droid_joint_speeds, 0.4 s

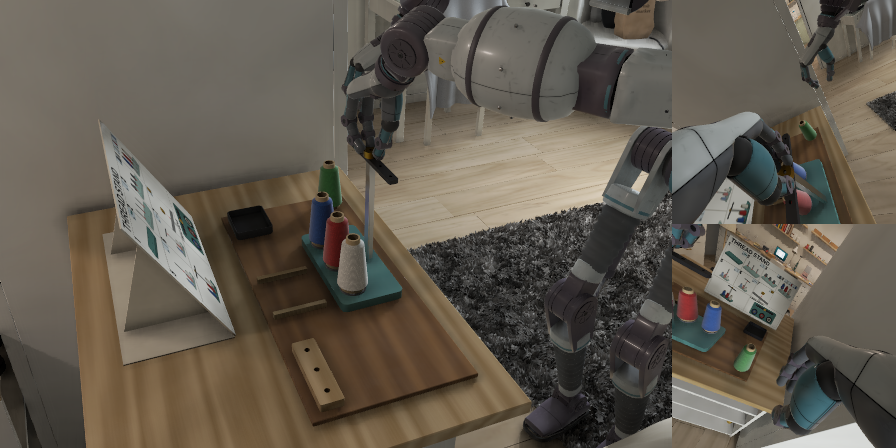R joints 53 106 -63 140 37 -53 86, 435 -483 202, 1 0 -100, 92 -39 1, 31, tips 22 32 153, 33 84 155, 9 84 154. L joints 103 18 -89 90 98 -54 -22, 661 -200 273, 2 0 -100, -1 100 0, 16, tips 21 -40 153, 33 -77 155, 8 -77 154. Torso joints 520. Camera 1340 646 807, -49 -68 -54, -81 58 0

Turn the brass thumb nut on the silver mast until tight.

[0.00, 0.00, 0.00, 0.00, 0.00, 0.00, 0.00, 0.74, 0.000, 0.000, 0.000, 0.000, 0.000, 0.000, 0.000, 0.000, 0.000, -0.10, -0.14, 0.16, -0.30, 0.35, -0.44, -0.90, 0.99, 0.000, 0.000, 0.000, 0.000, 0.000, 0.000, 0.000, 0.000, 0.000, 0.000]
